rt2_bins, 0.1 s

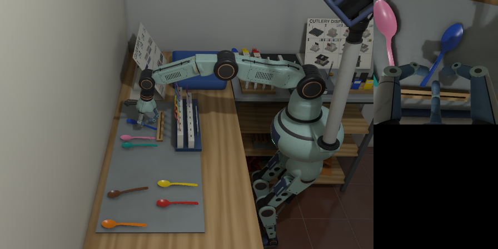R 718 -30 884, 11 -3 -99, -37 -93 -1, 28, tips 0 -22 132, 19 11 133, -19 11 132. Base. Camera 531 1266 1973, -1 -76 -65, -100 0 2

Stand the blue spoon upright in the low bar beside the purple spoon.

0 128 128 123 128 128 128 205 128 128 128 128 128 128 128 128 128 128 128 128
